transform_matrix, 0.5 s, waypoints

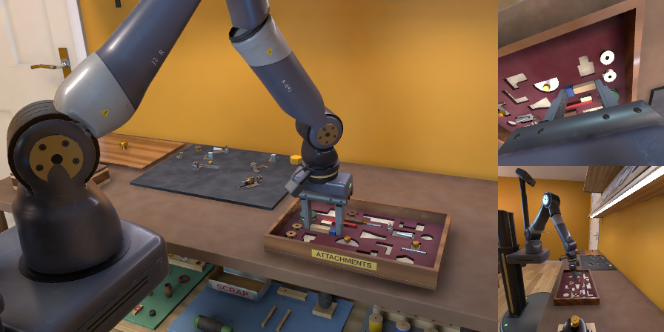R 446 -270 28, 15 0 -99, 1 100 1, 55. Base. Camera -373 -537 515, 82 43 -38, 44 -89 -6
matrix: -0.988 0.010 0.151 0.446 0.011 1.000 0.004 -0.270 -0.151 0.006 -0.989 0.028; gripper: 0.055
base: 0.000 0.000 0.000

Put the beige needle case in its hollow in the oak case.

matrix: -0.989 0.001 0.151 0.446 0.002 1.000 0.003 -0.269 -0.151 0.003 -0.989 0.027; gripper: 0.070
